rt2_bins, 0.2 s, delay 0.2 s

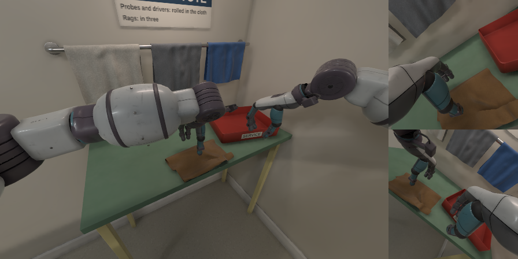R 639 -402 134, 8 3 -100, 93 36 8, 36, tips 21 30 153, 30 86 154, 6 86 155. L 714 -156 69, 1 0 -100, -97 -23 0, 87, tips 21 -4 153, 30 -112 155, 6 -112 154. Base. Head -17 33. Camera 266 -26 437, 80 -25 -54, -29 -96 0

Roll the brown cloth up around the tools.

0 128 128 128 128 128 128 178 128 128 128 128 128 128 128 128 128 129 128 119 128 128 128 68 128 128 128 128 128 128 128 128 128 128 128 128 128 128
